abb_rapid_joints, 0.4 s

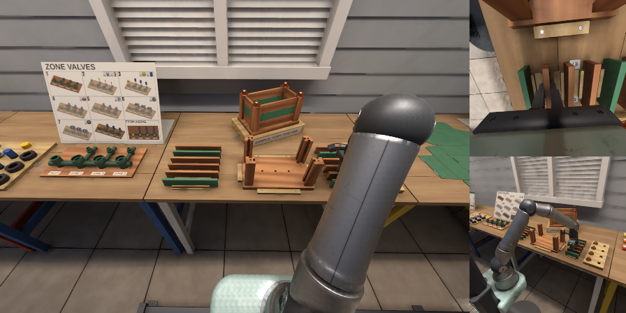R joints 23 33 -13 96 9 52 50, 495 -294 862, 0 0 -100, 100 -1 0, 10. Torso joints 432. Base. Camera 14 151 1446, 71 1 -71, 1 -100 0
MoveAbsJ [23.3,33.5,-13.2,95.8,9.3,52.0,50.2], vmax, fine, tool0;
g_MoveTo 9.9;
Set_torso [431.5];
Set_base [0.0,0.0,0.0];

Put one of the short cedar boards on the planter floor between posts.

MoveAbsJ [23.7,28.5,-11.9,92.5,6.6,59.9,50.3], vmax, fine, tool0;
g_MoveTo 0.0;
